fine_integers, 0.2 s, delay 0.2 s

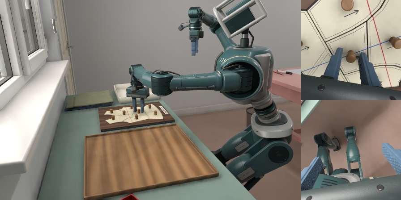R 281 -178 294, 0 0 -100, 0 -100 0, 110. L 533 102 33, 1 1 -100, 100 -10 1, 30. Base. Camera 90 1295 495, 29 -91 -31, -96 -29 -5
28070,-17842,29374,-31415,4,-9,11000,53345,10229,3255,-23255,-21118,-127,3028,0,0,0

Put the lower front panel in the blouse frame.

28062,-17837,29376,-31415,4,-10,11000,52328,10508,9170,-23290,-21097,-145,4197,3,-4,0
